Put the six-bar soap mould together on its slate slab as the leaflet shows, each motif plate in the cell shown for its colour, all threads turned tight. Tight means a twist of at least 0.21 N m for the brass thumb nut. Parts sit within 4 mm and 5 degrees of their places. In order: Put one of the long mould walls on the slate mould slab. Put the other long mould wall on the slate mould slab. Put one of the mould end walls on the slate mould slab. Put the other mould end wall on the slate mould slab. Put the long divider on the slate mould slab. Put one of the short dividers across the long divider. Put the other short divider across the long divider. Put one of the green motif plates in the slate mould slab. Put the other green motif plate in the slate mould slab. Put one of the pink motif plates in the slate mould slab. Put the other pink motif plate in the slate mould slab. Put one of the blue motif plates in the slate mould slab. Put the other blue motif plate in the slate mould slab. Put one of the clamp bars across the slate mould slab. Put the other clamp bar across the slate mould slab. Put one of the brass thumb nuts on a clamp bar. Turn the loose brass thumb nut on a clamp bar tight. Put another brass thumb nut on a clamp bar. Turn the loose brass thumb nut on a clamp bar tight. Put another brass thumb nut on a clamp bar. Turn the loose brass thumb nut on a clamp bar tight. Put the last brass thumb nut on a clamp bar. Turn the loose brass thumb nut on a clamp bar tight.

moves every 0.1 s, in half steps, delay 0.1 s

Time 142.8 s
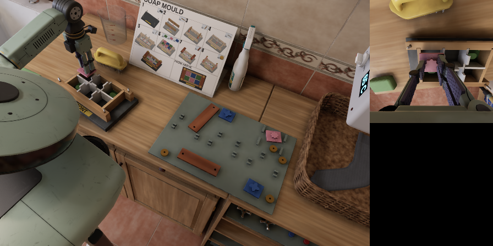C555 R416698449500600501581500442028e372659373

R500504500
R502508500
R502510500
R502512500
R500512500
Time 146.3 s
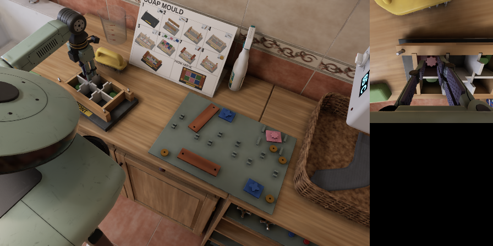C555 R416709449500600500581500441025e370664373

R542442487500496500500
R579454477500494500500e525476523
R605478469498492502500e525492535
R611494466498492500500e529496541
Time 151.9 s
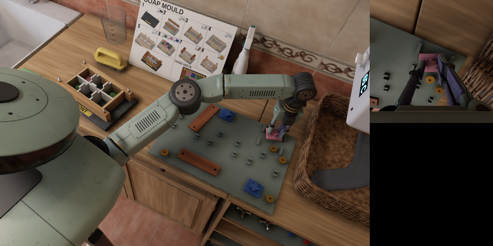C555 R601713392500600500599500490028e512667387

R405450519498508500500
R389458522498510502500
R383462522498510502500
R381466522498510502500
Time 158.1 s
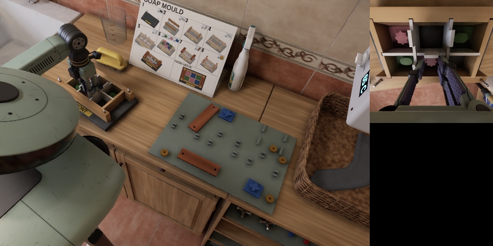C555 R421709427500600499581500441031e363667361

hold
R500488500500500500494
R502474500500500500517
R506454496
R520442487
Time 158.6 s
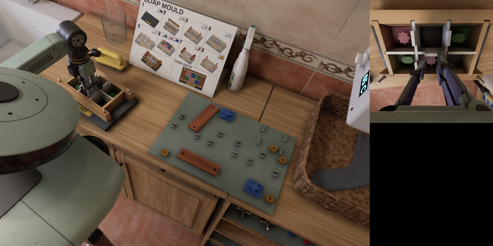C555 R421706427500600499581500441025e364666361

R553450470
R586470451500498500500
R604486441e523476529
R608496436e525488545
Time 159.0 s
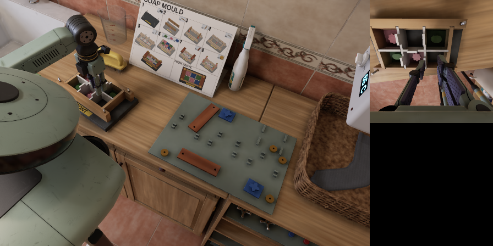C555 R432697421500600500581500442028e367658363

R610500436e530498563
R608502438500498498500e540500573
R608506438e551502582
R612506434498498498500e565494586
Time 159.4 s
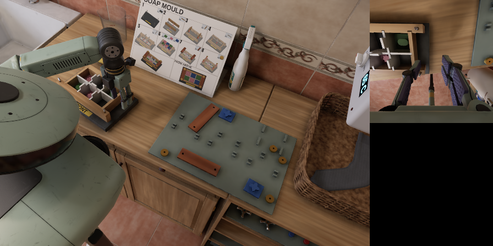C555 R458696406499600501582501443048e374656375

R610506436e579492589
R610508436e589484581
R610508436500498498500e605486581
R612508436e621500586
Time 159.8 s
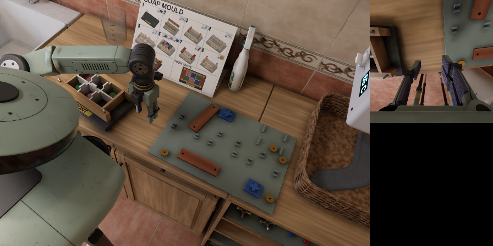C555 R482698392499600500582501443048e391653393

R612508436e635512584
R608508438498498498500e642518571
R608506436e646508551
R610508436e649510535
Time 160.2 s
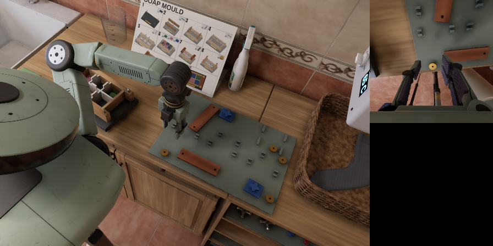C555 R506699378499600500583501444048e420654410

R610510438500498498500e645504515
R610510438e646514505
R610510436e642510491
R610514436500498498500e629498476
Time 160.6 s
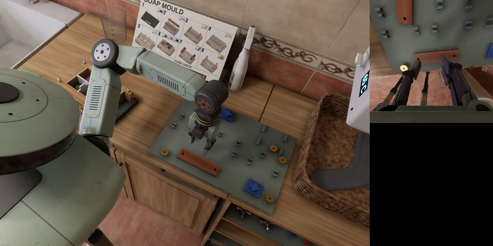C555 R529701364499600500584501445048e452655414

R612516436e629512470
R610518438e625530466
R612524438e617524456
R606528441500498496500e602514447
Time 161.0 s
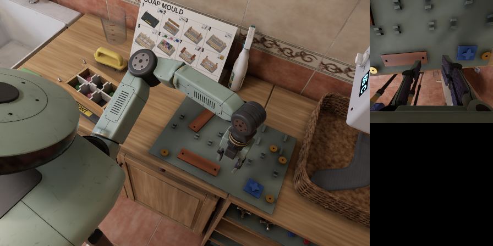C555 R553704351499600500584501446048e481657408

R598528445
R585528453
R557528470
R531528483
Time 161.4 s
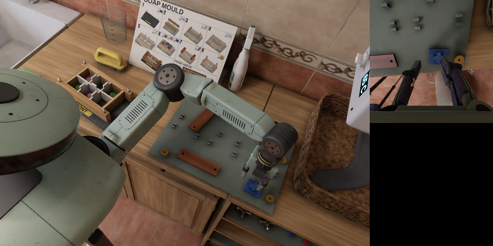C555 R572710339499600500585501447048e501660396

R514520496
R506514500
R502508502
R500504500500498500500
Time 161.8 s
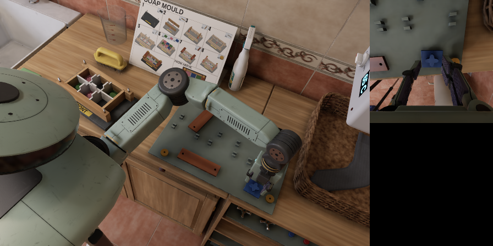C555 R575714338500600500585500447048e504662394

hold
R500500500500500500500
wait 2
R500514500
R502526500
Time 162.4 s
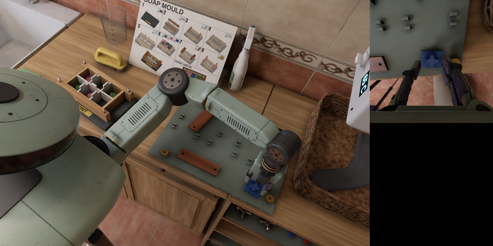C555 R575714338500600500585500447048e504662394

R502524500
R500514500
hold
hold
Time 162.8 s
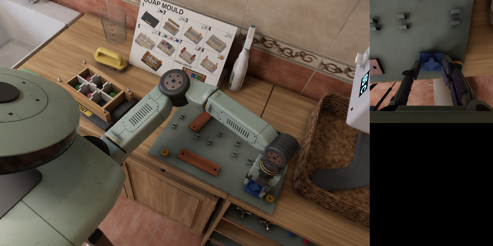C555 R575718338500600500585500447048e505664394

R500500500500500500460
R500500500500500500460
R500500500500500500460
R500500500500500500460
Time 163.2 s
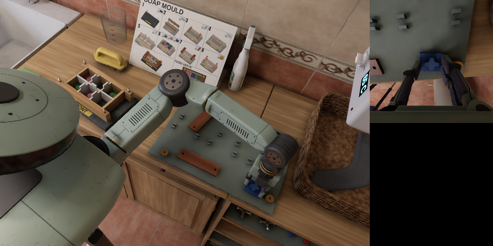C555 R575719338500600500585500447043e505664394

R500500500500500500465
hold
hold
hold
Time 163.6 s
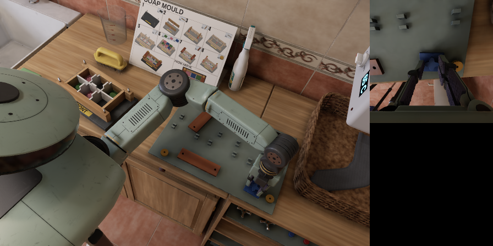C555 R575719338500600500585500447032e505664394

R498480502
R490458506
R465444523
R437444542
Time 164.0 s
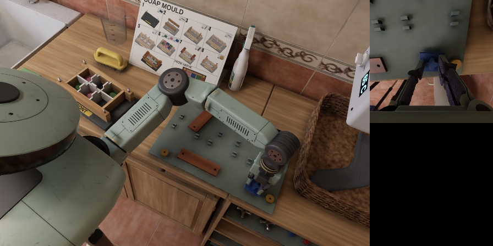C555 R574714339500600500585500447032e504662394

R416450559
R402458569500502502500e404490559
R398466571e398500557
R396474571
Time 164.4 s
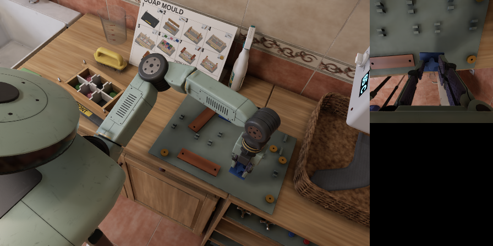C555 R558703350501600500585499447032e487657405

R394478573500502502500
R394482573
R392488574e383526534
R392490574500502504500e379526524
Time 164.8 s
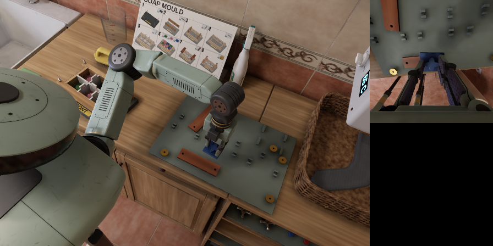C555 R535698366502600500584499446032e462659415

R394492573e366502502
R392494574e360502491
R394494571500502502500e361500476
R392494576e359496461
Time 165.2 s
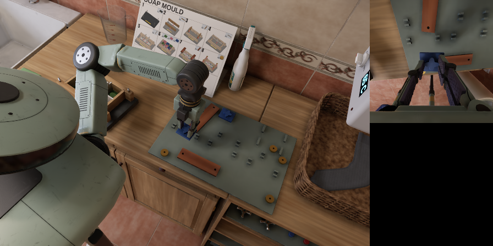C555 R512696382501600500584499445032e433662417

R394492573e368498452
R394492571500502502500e376498442
R392494574e382488426
R394494573e400492425
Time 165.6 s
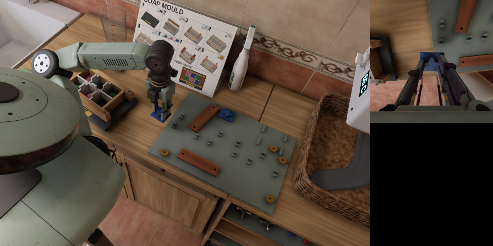C555 R489695398501600500583499444032e403662407

R394494573e412496425
R396496573502502500500e426492424
R394496573e438496430
R392496574500502502500e450496436
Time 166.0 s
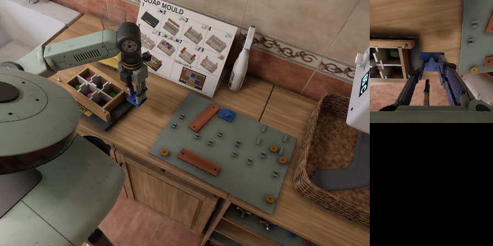C555 R466694413501600500582499443032e383661390

R392500576500502502500e462496445
R396502573e471504459
R402504567502502502500e477494461
R414508559e485494470
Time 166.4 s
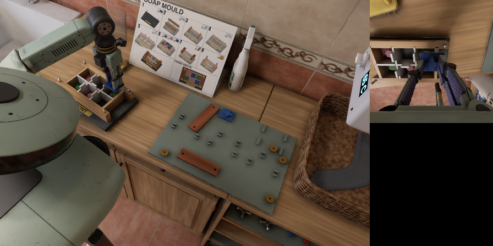C555 R444693429501600499582499442032e374661379

R441514542e490504486
R465520527
R484518513
R496512504
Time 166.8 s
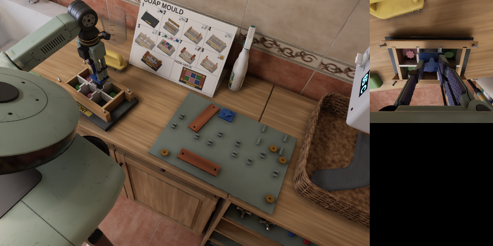C555 R430696438500600500581500442032e372662375

R500508500
hold
hold
hold
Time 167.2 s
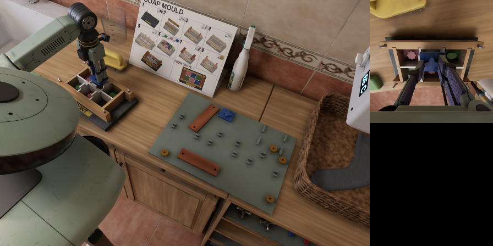C555 R429698439500600500581500442032e371663375

R502502500
R502508500
R502512498
R500512498502500500500
R500510500
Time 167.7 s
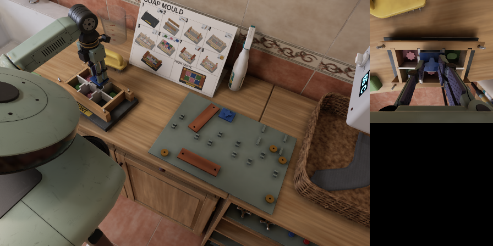C555 R429700439500600500581500442032e371663375

R500512500
R500500500500500500500
hold
hold
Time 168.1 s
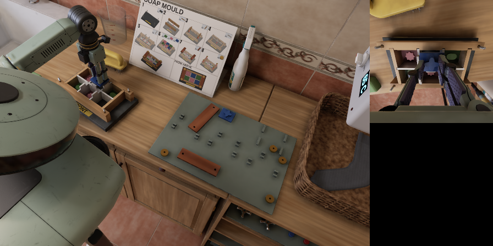C555 R429700439501600501581500442032e370664374

hold
hold
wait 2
R498500502500502500500
hold
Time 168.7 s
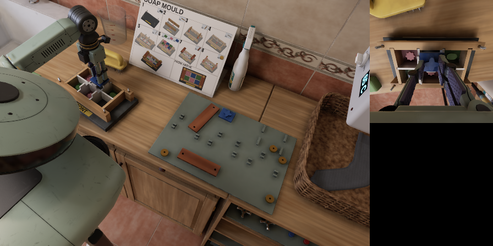C555 R429700439500600501581500442032e370664374

R500502500500502502500
R500508500
R500510500
R500512500
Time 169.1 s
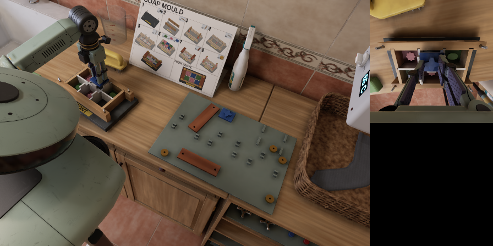C555 R429701439499600501580501441032e370664375

R500512500
R500512500
R500510500
R500510500
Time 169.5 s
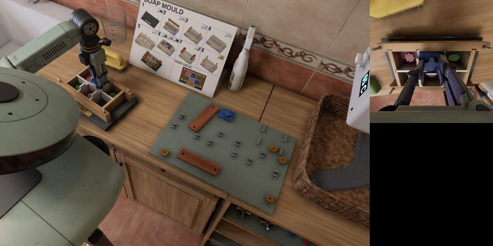C555 R429703439499600501580501441032e370665375

R500510500
R500510500
R500508500
hold
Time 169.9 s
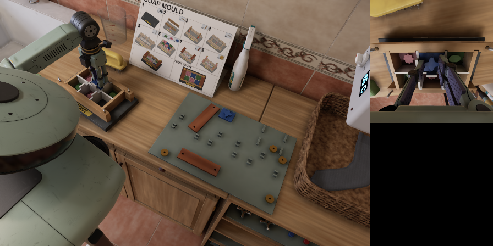C555 R429706439499600501580501441032e370666375

hold
hold
R500500500500500500510
R500500500500500500503
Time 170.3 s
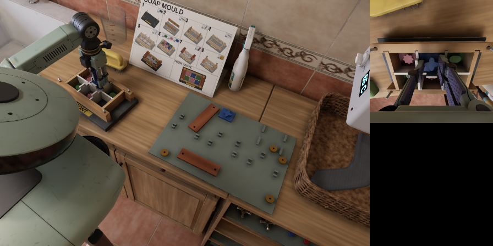C555 R429706439499600501580501441032e369667375

hold
hold
hold
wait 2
R500490500500500500494
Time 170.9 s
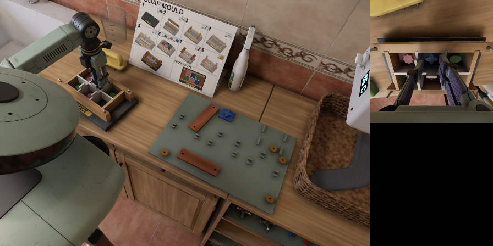C555 R429706439499600501580501441035e369667375

R504478498500500500513
R514464498
R532456495
R566464488500498500500
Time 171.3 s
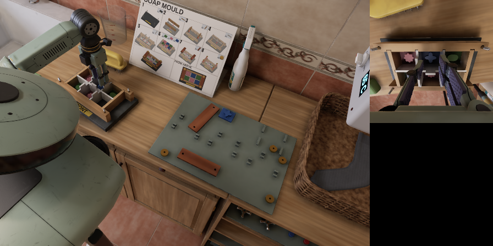C555 R430702439499600501580501441039e371664375

R599480483500496500500
R615492480500496500500
R621496480500496500500e558482562
R617500478e560502570
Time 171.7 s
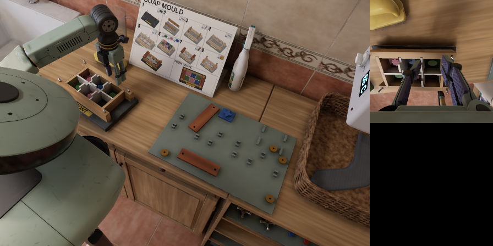C555 R450696435499600501582501442048e379657383

R619502478498496498500e568498568
R617506480e572486556
R617508480500496498500e578480550
R617510478e584492553
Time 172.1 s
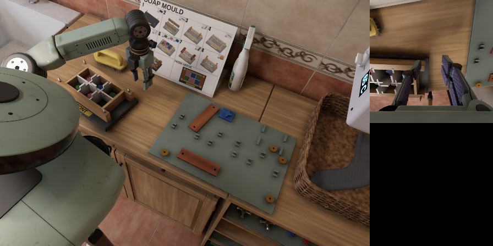C555 R475697431499600500583501445048e394655397

R617512480500496498500e590514559
R617514480500496498500e596512553
R615514480500496498500e597498537
R615516480502496498500e599494529
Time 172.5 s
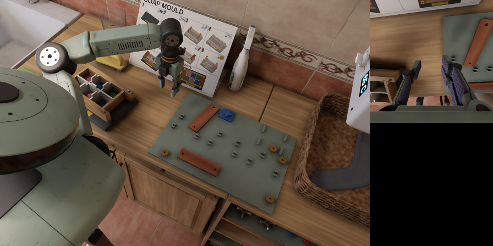C555 R501699426499600500585501447048e415655409

R619518480502496498500e607516533
R617520480500496498500e609530530
R617524480500496498500e611524518
R615526480e608514506
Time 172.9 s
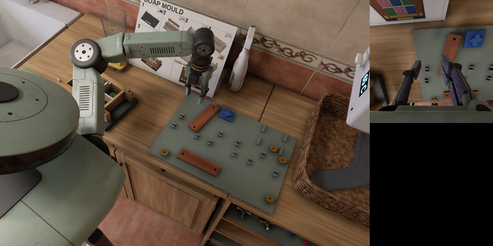C555 R527703421499600500586500450048e438657416

R611528480502496498500e606514499
R602528485
R582524489
R554524492500498498500
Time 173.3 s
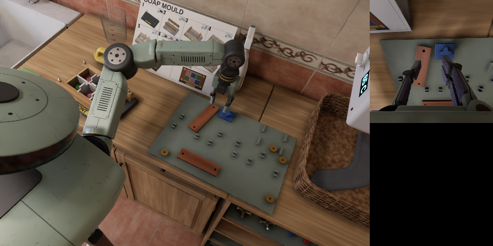C555 R551709417499600500588501452048e462660416

R526524497
R510520502
R502512502
R500506502
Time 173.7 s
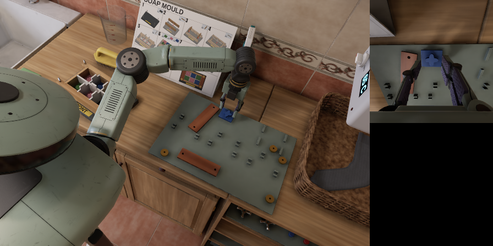C555 R559713415500600500588500453048e469663415

hold
hold
hold
R498514500
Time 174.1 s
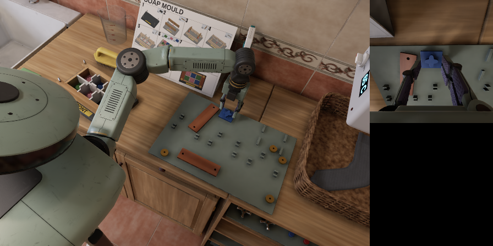C555 R559714416500600500588500453048e469663415

R498526502
R500524502
R500514502
R500506500
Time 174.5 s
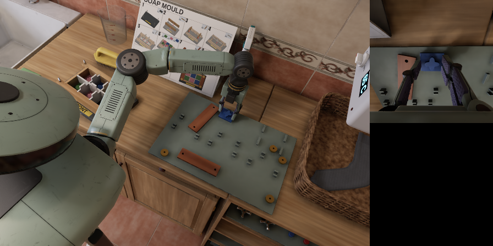C555 R558718416500600500588500453048e468665416

hold
R500500500500502500460
R500500500500502500460
R500500500500500500460
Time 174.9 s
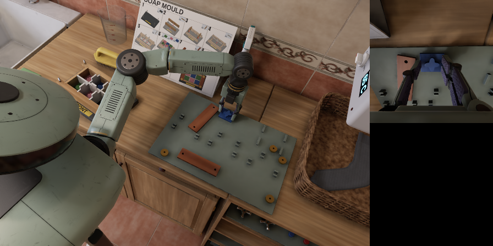C555 R558719416500600500588500452045e468665416

R500500500500500500460
R500500500500500500466
hold
hold
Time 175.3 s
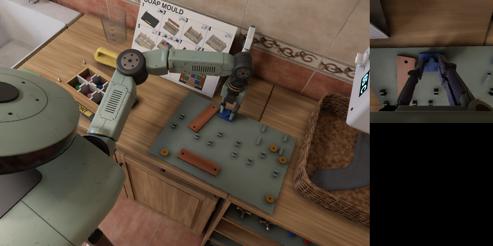C555 R558719416500600500588500452032e468665416

hold
R496482500
R488462500
R460450501
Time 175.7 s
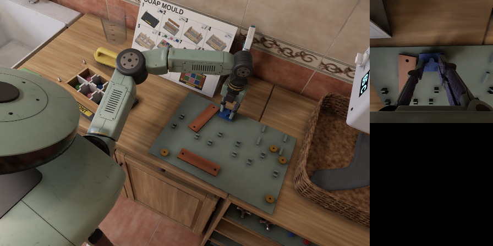C555 R558716416500600500588500452032e468665416

R430448500500502500500
R404450501500504500500
R390454502498504502500
R386460502498504502500
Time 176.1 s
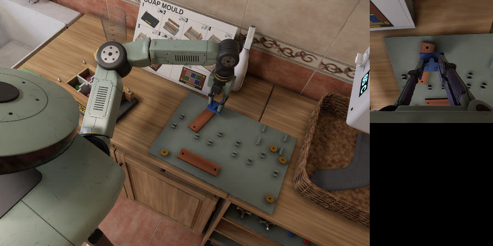C555 R541705416501600501587500451032e455659416

R386464502498506502500
R382472502
R380480502498504502500e389508484
R378486500498504502500e389516478
